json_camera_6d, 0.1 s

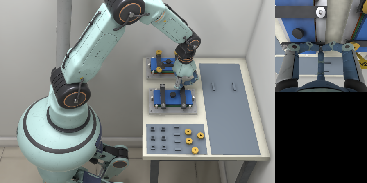R 187 -29 1533, 1 64 76, 50 -66 55, 12, tips 0 -14 132, 12 5 132, -13 7 132. Base. Camera 1209, -1 -64 -77
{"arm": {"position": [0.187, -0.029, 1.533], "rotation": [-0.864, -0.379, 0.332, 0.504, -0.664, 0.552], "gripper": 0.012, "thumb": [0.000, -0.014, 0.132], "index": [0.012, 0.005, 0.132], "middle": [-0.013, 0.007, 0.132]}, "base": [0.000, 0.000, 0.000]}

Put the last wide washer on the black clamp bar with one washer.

{"arm": {"position": [0.187, -0.026, 1.537], "rotation": [-0.864, -0.379, 0.332, 0.504, -0.664, 0.552], "gripper": 0.000, "thumb": [0.000, -0.010, 0.130], "index": [0.008, 0.003, 0.130], "middle": [-0.009, 0.004, 0.129]}, "base": [0.000, 0.000, 0.000]}
